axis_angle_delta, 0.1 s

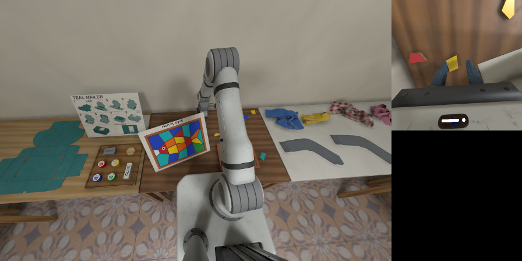R 607 48 59, 0 0 -100, -100 0 0, 39. Base. Camera -5 145 820, 56 -4 -83, -8 -100 0

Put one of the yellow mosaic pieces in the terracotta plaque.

position: 1.2 1.9 -1.0; rotation: -0.01 0.00 1.00 5.9
base: 0.0 0.0 0.0
